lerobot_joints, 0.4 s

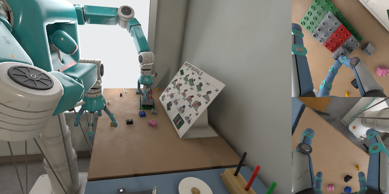R joints 49 54 -74 135 59 -87 -1, 270 -201 112, 0 1 -100, 0 100 1, 126, tips 0 -73 123, 72 0 123, 0 72 123, -72 0 123. L joints 92 32 -119 84 103 -46 -118, 472 152 83, 1 0 -100, 100 -3 1, 0, tips 0 4 124, 91 0 113, 0 -4 120, -91 0 113. Torso joints 524. Base. Camera 410 -724 478, 7 90 -42, 100 -5 6
{"right_j1.pos": 48.7, "right_j2.pos": 54.3, "right_j3.pos": -73.6, "right_j4.pos": 134.7, "right_j5.pos": 59.2, "right_j6.pos": -86.7, "right_j7.pos": -1.1, "right_grip.pos": 100, "right_thumb_x.pos": 0.0, "right_thumb_y.pos": -72.6, "right_thumb_z.pos": 123.2, "right_index_x.pos": 72.4, "right_index_y.pos": 0.0, "right_index_z.pos": 123.3, "right_middle_x.pos": 0.0, "right_middle_y.pos": 72.4, "right_middle_z.pos": 123.3, "right_ring_x.pos": -72.4, "right_ring_y.pos": 0.0, "right_ring_z.pos": 123.3, "left_j1.pos": 91.6, "left_j2.pos": 31.8, "left_j3.pos": -118.7, "left_j4.pos": 84.1, "left_j5.pos": 102.8, "left_j6.pos": -45.9, "left_j7.pos": -118.4, "left_grip.pos": 0, "left_thumb_x.pos": 0.0, "left_thumb_y.pos": 4.5, "left_thumb_z.pos": 123.6, "left_index_x.pos": 90.9, "left_index_y.pos": 0.0, "left_index_z.pos": 113.1, "left_middle_x.pos": 0.0, "left_middle_y.pos": -3.6, "left_middle_z.pos": 119.7, "left_ring_x.pos": -91.3, "left_ring_y.pos": 0.0, "left_ring_z.pos": 112.5, "t1.pos": 523.5, "forward.pos": 0.0, "left.pos": 0.0, "turn_left.pos": 0.0}

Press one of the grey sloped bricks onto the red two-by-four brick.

{"right_j1.pos": 48.8, "right_j2.pos": 54.2, "right_j3.pos": -73.5, "right_j4.pos": 134.7, "right_j5.pos": 59.4, "right_j6.pos": -86.9, "right_j7.pos": -1.0, "right_grip.pos": 100, "right_thumb_x.pos": 0.0, "right_thumb_y.pos": -72.5, "right_thumb_z.pos": 123.2, "right_index_x.pos": 72.3, "right_index_y.pos": 0.0, "right_index_z.pos": 123.3, "right_middle_x.pos": 0.0, "right_middle_y.pos": 72.3, "right_middle_z.pos": 123.3, "right_ring_x.pos": -72.3, "right_ring_y.pos": 0.0, "right_ring_z.pos": 123.3, "left_j1.pos": 91.2, "left_j2.pos": 31.9, "left_j3.pos": -118.5, "left_j4.pos": 84.1, "left_j5.pos": 102.5, "left_j6.pos": -45.9, "left_j7.pos": -118.6, "left_grip.pos": 0, "left_thumb_x.pos": 0.0, "left_thumb_y.pos": -26.7, "left_thumb_z.pos": 96.2, "left_index_x.pos": 85.0, "left_index_y.pos": 0.0, "left_index_z.pos": 116.8, "left_middle_x.pos": 0.0, "left_middle_y.pos": 32.3, "left_middle_z.pos": 83.3, "left_ring_x.pos": -83.2, "left_ring_y.pos": 0.0, "left_ring_z.pos": 117.9, "t1.pos": 522.6, "forward.pos": 0.0, "left.pos": 0.0, "turn_left.pos": 0.0}
